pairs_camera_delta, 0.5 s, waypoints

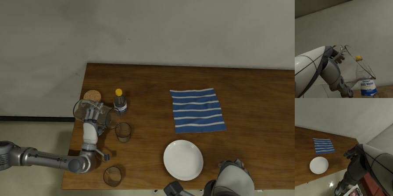R 151 207 447, -6 53 85, 70 -58 41, 104, tips 9 -10 133, 25 112 135, 7 113 135, -11 113 131. L -209 76 906, 30 -60 74, 18 80 57, 98, tips 9 9 132, 25 -108 136, 7 -102 136, -11 -106 132. Camera 977, 6 -52 -85

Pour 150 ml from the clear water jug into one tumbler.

R: position x=+0 y=+1 z=-1 rotation rx=+0.1 ry=+0.0 rz=+0.0 | L: position x=+1 y=+0 z=-5 rotation rx=+1.8 ry=-3.9 rz=+2.5 grip=-15 thumb thumb_x=-11 thumb_y=-21 thumb_z=+0 index index_x=+1 index_y=+16 index_z=+3 middle middle_x=+0 middle_y=+13 middle_z=+0 ring ring_x=+0 ring_y=+8 ring_z=+1
